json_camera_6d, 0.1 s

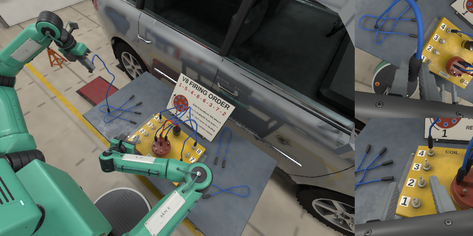R -237 95 851, 22 -40 89, 95 30 -10, 45. L -410 -241 754, 21 43 88, 94 17 -30, 15. Base. Camera 1023, 6 -53 -85
{"right": {"position": [-0.237, 0.095, 0.851], "rotation": [0.230, -0.863, -0.450, 0.948, 0.303, -0.096], "gripper": 0.045}, "left": {"position": [-0.410, -0.241, 0.754], "rotation": [0.283, -0.888, 0.362, 0.937, 0.174, -0.304], "gripper": 0.015}, "base": [0.000, 0.000, 0.000]}

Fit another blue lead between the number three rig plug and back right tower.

{"right": {"position": [-0.257, 0.081, 0.858], "rotation": [0.191, -0.863, -0.468, 0.972, 0.234, -0.033], "gripper": 0.045}, "left": {"position": [-0.400, -0.252, 0.709], "rotation": [0.428, -0.881, 0.202, 0.833, 0.298, -0.466], "gripper": 0.000}, "base": [0.000, 0.000, -0.001]}
